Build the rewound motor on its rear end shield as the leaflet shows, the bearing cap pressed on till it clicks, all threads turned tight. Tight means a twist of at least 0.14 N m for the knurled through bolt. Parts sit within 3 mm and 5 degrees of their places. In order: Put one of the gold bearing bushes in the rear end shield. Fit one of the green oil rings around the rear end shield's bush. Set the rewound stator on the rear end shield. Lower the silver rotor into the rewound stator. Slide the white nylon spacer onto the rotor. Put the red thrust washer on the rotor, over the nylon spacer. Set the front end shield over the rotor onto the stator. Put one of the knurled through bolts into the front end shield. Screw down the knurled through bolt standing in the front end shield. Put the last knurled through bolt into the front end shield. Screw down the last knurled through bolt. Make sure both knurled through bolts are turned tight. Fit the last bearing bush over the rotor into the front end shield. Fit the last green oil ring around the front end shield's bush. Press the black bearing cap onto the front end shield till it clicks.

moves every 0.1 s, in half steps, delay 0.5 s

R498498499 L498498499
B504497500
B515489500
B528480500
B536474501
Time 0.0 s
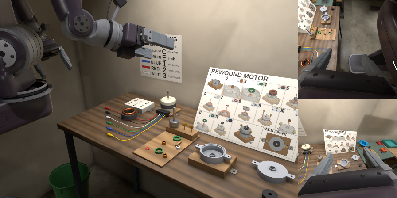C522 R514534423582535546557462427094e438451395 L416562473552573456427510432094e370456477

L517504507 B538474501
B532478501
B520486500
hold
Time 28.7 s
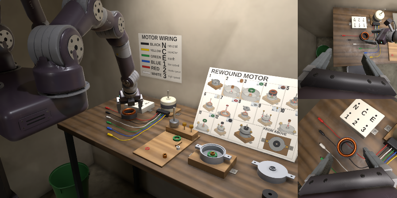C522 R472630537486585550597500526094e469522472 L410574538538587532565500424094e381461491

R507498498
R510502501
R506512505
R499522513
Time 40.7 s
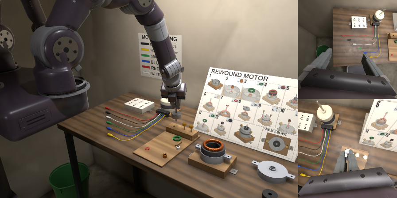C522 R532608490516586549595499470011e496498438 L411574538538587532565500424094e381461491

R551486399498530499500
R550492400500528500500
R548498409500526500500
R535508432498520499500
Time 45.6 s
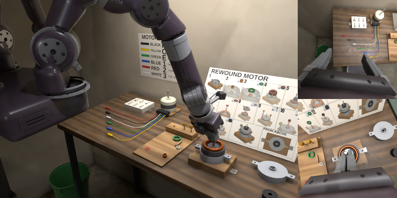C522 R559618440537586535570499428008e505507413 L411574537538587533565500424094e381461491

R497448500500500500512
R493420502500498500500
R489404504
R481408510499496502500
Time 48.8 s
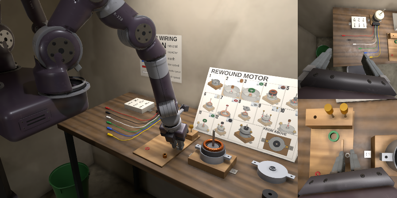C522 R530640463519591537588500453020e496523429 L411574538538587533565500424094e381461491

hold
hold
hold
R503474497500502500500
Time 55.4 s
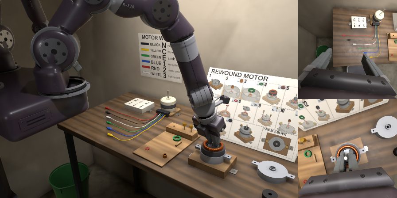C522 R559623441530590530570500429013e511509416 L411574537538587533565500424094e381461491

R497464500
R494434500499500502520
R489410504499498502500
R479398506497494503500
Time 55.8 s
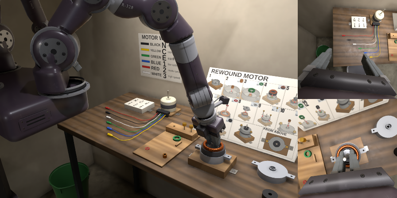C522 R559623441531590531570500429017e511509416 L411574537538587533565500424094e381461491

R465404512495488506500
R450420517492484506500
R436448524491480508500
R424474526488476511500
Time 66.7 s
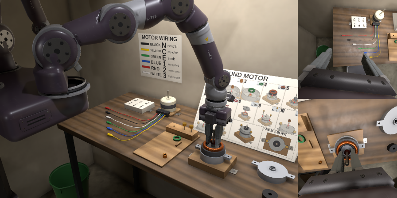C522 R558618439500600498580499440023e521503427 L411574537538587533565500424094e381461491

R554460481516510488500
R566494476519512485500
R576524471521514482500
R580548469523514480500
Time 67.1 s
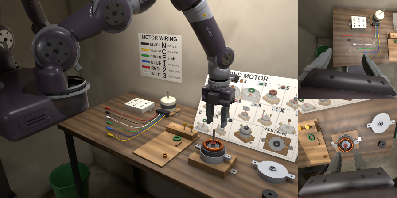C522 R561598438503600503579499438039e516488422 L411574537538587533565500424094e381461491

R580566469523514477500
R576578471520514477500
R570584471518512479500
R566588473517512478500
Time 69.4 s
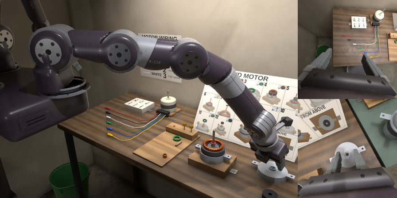C522 R605632422544583534561500421039e528537402 L411574537538587533565500424094e381461491

R502506504
R502506504
R502504504
R503502503
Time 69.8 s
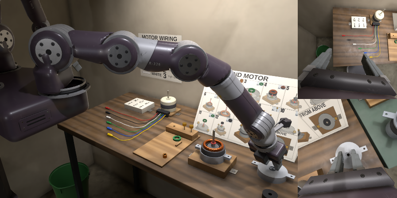C522 R604634423544583534561500421027e528538402 L411574537538587533565500424094e381461491

R500504500
R497504500
R497496500
hold
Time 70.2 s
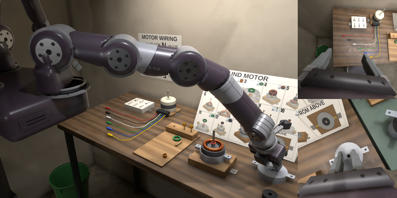C522 R605636424544583534561500421027e527543403 L411574537538587533565500424094e381461491

hold
hold
hold
hold
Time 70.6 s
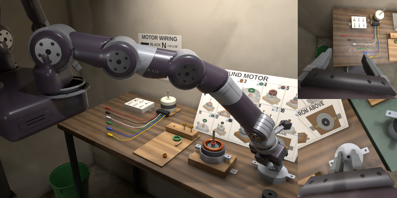C522 R606636424544583534561500421027e527544403 L411574537538587533565500424094e381461491

hold
R497496500500500500482
hold
hold
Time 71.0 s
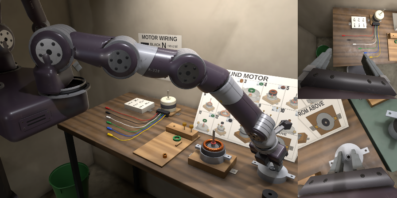C522 R606636424544583534561500421027e527543403 L411574537538587533565500424094e381461491

hold
hold
hold
R492472501
R485444502
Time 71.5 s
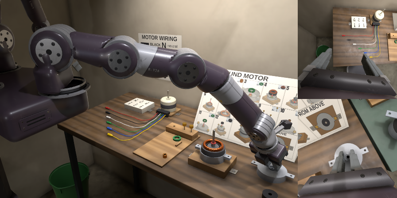C522 R606636424544583534561500421020e527543403 L411574537538587533565500424094e381461491

R467418511
R443410519
R428410525
R419418525
R414424528
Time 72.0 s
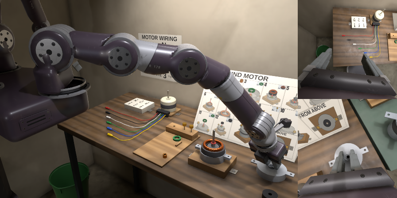C522 R605631424544583534561500421021e528535403 L411574537538587533565500424094e381461491

R411430529502496501500
R410436530e463414521
R409442532e460422524
R409454532499498502500e454438526 Le502500504
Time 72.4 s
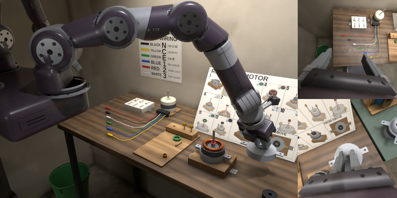C522 R592613429545583534561500421021e526509407 L411574537538587533565500424094e381461491

R414470528
R435494523
R456516514
R478536507
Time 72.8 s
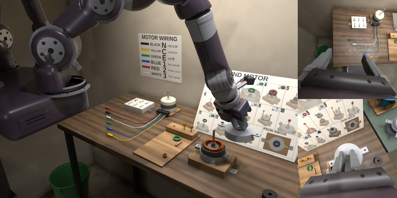C522 R574600436544583535562500421021e517490411 L411574537538587533565500424094e381461491

R492542501
R497528497
hold
R496496499
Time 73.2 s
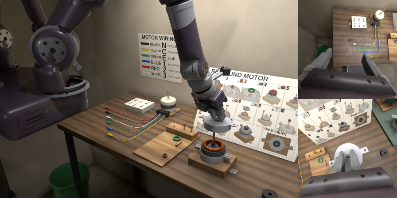C522 R561598441544583535562500422021e511485415 L410574537538587532565500424094e381461491

hold
R497498500
R500500500
R501502498
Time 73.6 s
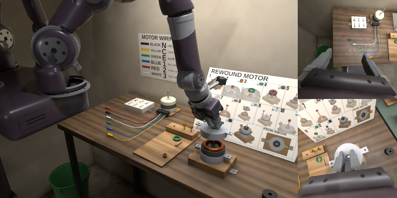C522 R560605441543583535563500422021e513491416 L411574537538587533565500424094e381461491

R501504498
R498506499
R497508500
R497508500
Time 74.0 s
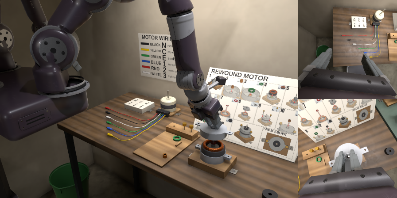C522 R559605441543583535562500422021e513491416 L411574537538587533565500424094e381461491

R496508499
R497510497
R498510499
R498508499
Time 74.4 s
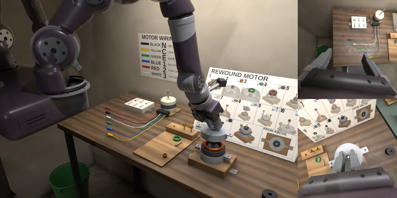C522 R560607441543583535562500422021e514493416 L411574537538587533565500424094e381461491

R497506500
R496508499
R497510497
R498510499
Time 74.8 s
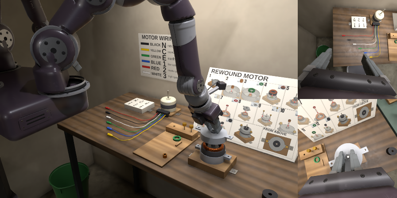C522 R560610441543583535562500422021e515495416 L411574537538587533565500424094e381461491

R498508499
R497506500
R497508500
R497508500
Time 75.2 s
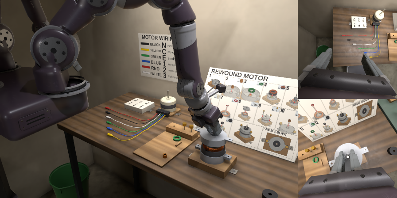C522 R560612441543583535562500422021e516498417 L411574537538587533565500424094e381461491

R498508499
R498508499
R498510499
R496510499
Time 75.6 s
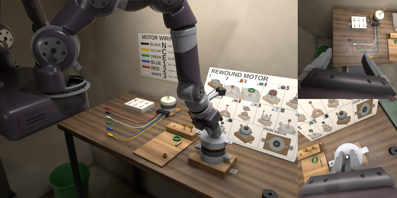C522 R560614441543583535562500422021e516500417 L411574537538587533565500424094e381461491

R496508499
R497506500
hold
R497502500
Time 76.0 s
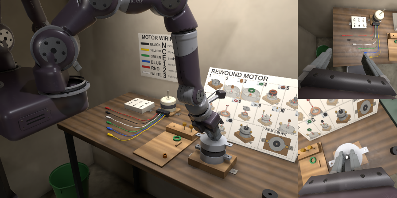C522 R560617441543583535563500422021e517502417 L411574537538587533565500424094e381461491

R497498500
hold
hold
hold
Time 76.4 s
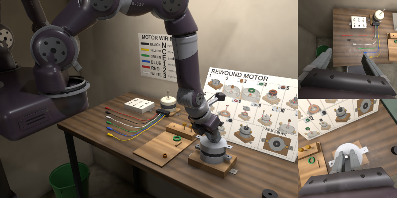C522 R560618441544583535562500422021e517503417 L411574537538587533565500424094e381461491

hold
hold
R497498500500500500510
R498498499501500498505
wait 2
R497484500500498500500
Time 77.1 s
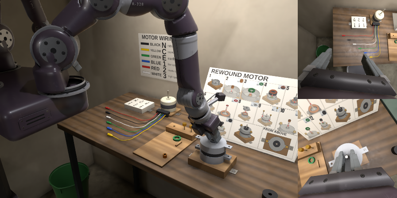C522 R560618441543583535562500422021e517503417 L411574537538587533565500424094e381461492

R497458500499498502500
R495430506496492505510
R488410516491480511500
R484416521486472517500
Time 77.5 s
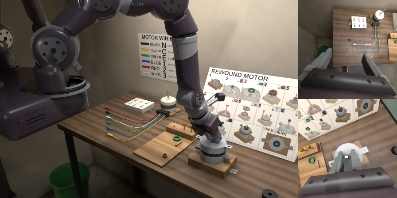C522 R560618441544583535562500422026e517504417 L411574538538587533565500424094e381461491

R483446520483470517500
R486470519482470514500
R487480518484472512500
R486480517485472511500
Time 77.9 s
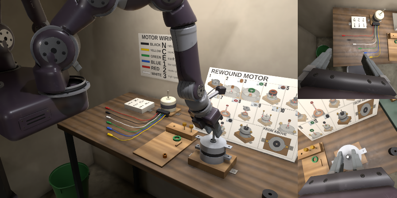C522 R559608442540584536566500425035e514491417 L411574537538587533565500424094e381461491

R483484517481468513500
R479490521474462512500
R480494523468456512500
R481498528468448509500
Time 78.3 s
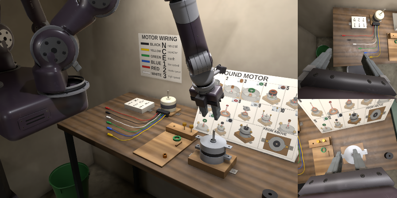C522 R556597447523592531581500441036e513482420 L411574538538587533565500424094e381461492

R480504538468436506500
R475514547475424502500
R474524557487416499500
R473532561497414500500
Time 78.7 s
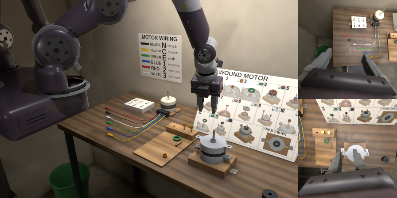C522 R553595451510597523591500459036e511481425 L411574537538587533565500424094e381461491

R474538563501414498500
R474544563503414500500
R473552564502414501500
R475558565503414500500
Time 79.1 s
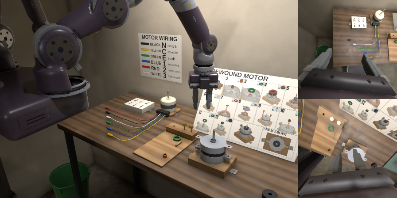C522 R549597461500600501599500513036e509488439 L411574538538587533565500424094e381461491

R476564564503414500500
R478564555503422500500
R482558542503440500500
R488542526503464500500
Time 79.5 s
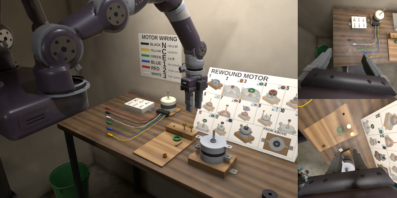C522 R544606475500600500572500570036e507498449 L411574537538587533565500424094e381461491

R495520512501484498500
hold
hold
hold
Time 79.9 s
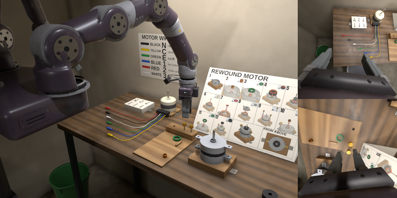C522 R539619488500600500519500598036e505512457 L411574538538587533565500424094e381461491

hold
hold
R501498496
hold
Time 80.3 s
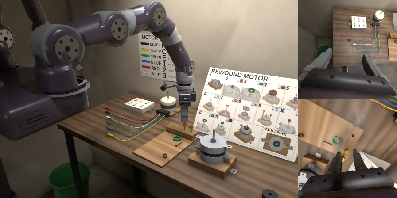C522 R538624491500600500508500600036e505515458 L411574538538587533565500424094e381461491

hold
hold
R498510496500500500489
R497520495
R498524496
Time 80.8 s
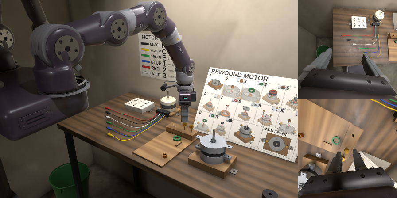C522 R538624490501600500508500600036e505515458 L411574538538587532565500424094e381461491

R500522497
R500514497
R498506499
hold
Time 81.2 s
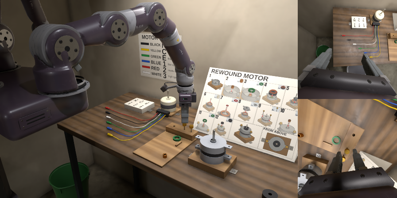C522 R538625490500600500508500600024e505515458 L411574538538587533565500424094e381461491

hold
R498498499500500500475
hold
R498500499
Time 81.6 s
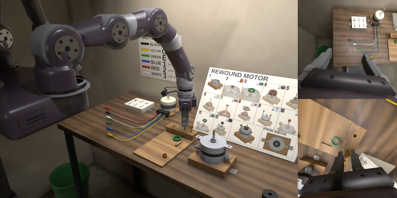C522 R538630490500600500508500600025e506520458 L411574538538587532565500424094e381461491

hold
hold
hold
R498490499
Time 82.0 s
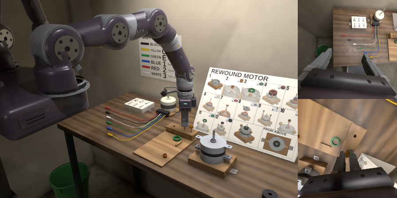C522 R538630490500600500508500600017e505520458 L411574538538587533565500424094e381461491

R498478499
R500456497
R500442497
R497442497
R498454499
R500474500
R498490499
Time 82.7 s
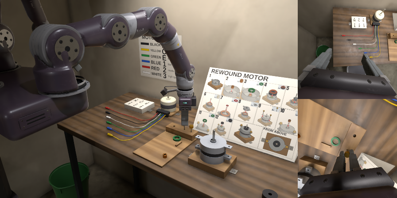C522 R538627490500600500508500600017e505516458 L411574538538587532565500424094e381461491

hold
hold
R502484483500488500500
R505472464500476500500
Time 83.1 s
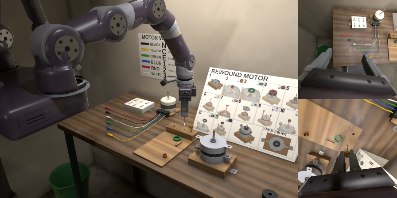C522 R538617490501600500508500600017e504508457 L411574537538587533565500424094e381461491

R504470453502470501500
R505474449500466500500
R506478447500464500500
R508480446499464502500
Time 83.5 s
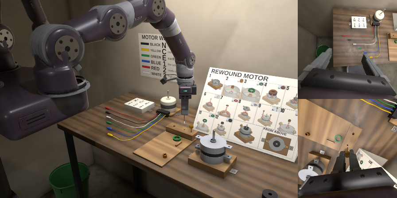C522 R538616490500600500508500600017e504508457 L411574538538587532565500424094e381461491

R506482447499464502500
R506484447498464499500
R506484447498464499500
R507484450500464500500
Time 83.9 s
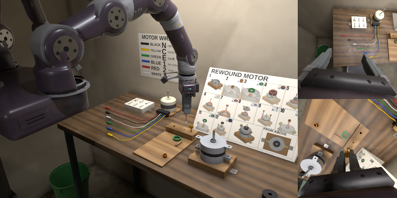C522 R540610480501600501484499599017e506498450 L411574537538587532565500424094e381461491

R505486449499464502500
R506490447500464500500
R506492447500464500500
R507494450500466500500
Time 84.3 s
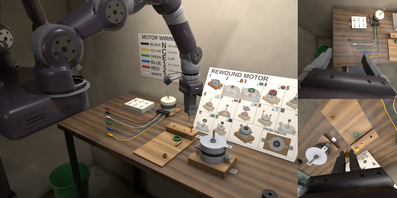C522 R541607470500600501461500592017e508494445 L411574538538587532565500424094e381461491

R506502457498470499500
R502510467498478499500
R500508482500488500500
R500502494500496500500
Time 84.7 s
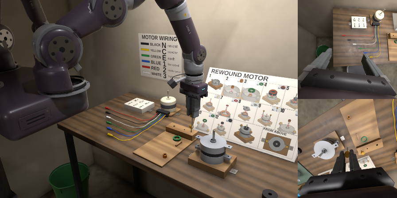C522 R543604458500600501435500576017e510489437 L411574538538587532565500424094e381461491

hold
hold
hold
R498498499
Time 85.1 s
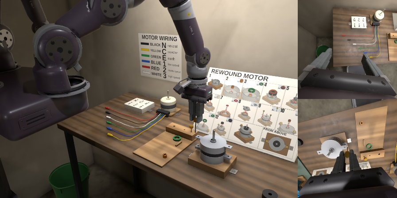C522 R544606449501600500422500562017e512489433 L411574537538587533565500424094e381461491

R501500498
R505500497
R508502497
R508502497
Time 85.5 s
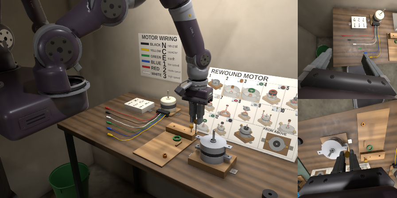C522 R544606449501600500421500561017e512489433 L411574538538587533565500424094e381461491

R505504497
R503504497
R500504497
R498504499
R498504499
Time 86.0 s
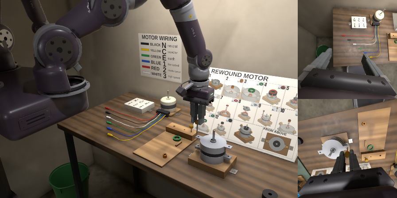C522 R546606449500600500421500561017e513490433 L411574537538587533565500424094e381461491

R497504500
R498506499
R498508499
R498508499
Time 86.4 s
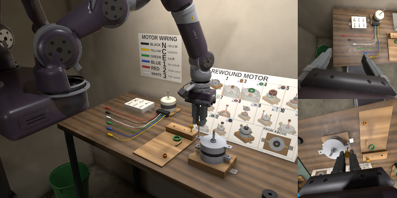C522 R547608449500600500421500561017e514491433 L411574537538587533565500424094e381461491

R498510499
R498510499
R498508499
R498498499
